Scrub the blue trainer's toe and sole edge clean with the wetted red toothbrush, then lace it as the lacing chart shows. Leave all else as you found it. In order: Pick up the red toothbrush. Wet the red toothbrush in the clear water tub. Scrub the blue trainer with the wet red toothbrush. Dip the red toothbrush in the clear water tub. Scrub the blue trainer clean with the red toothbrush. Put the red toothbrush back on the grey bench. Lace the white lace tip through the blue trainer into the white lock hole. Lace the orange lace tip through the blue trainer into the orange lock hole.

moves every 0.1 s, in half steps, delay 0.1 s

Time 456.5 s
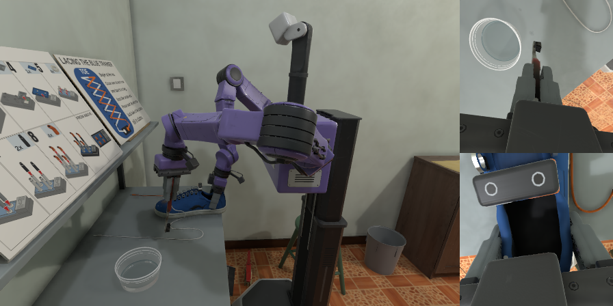C518 R482639482472596496488501599073e498511520 L456594407484599498580514558009e525530352

L495498359507448517500
L497502399504464512500
L497504448502480506500
hold
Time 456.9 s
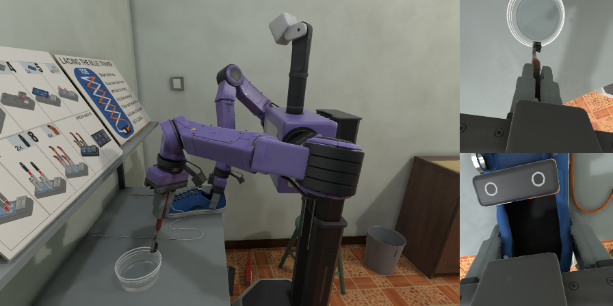C518 R482639482472596496488501599073e498511520 L455593384475597497558517579009e540542343

hold
hold
hold
R498510501 L470524509
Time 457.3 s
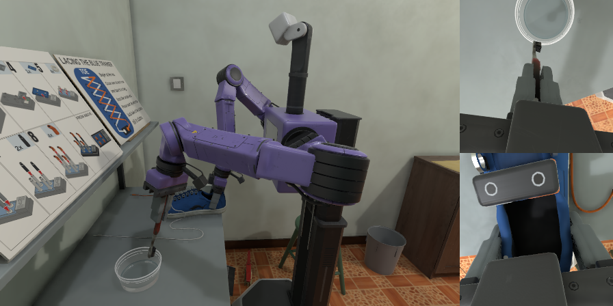C518 R482639482472596496488501599073e498511520 L455594382474597496556518581009e541544342

R498506501500500497500 L441546520e442470522
R498506501500504497500 L425566526
R498506501500510497500 L431570527
R498506501502514499500 L453570517
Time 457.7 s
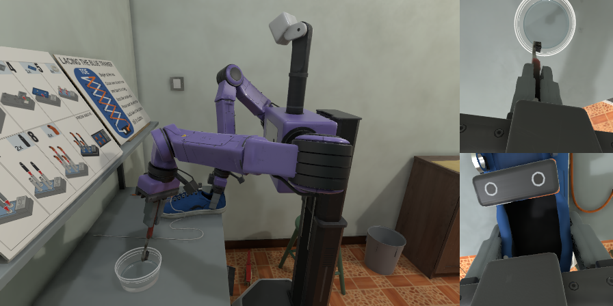C518 R482639482472596496488501599073e498510520 L448600385475597496556518581009e534539345

R498506501502518499500 L473568510
L487566502
L492562499
R498510501 L489542491
